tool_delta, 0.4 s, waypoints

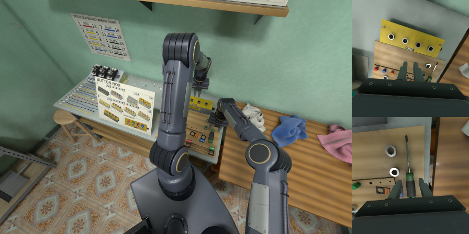R 247 710 401, -2 100 -4, 94 1 -34, 45. L 136 595 586, 0 100 0, 99 0 -15, 16. Base. Head 60 55. Camera 1557, 0 82 57, 100 0 0

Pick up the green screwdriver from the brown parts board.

R503498545499500501494 L500500500 B500500500
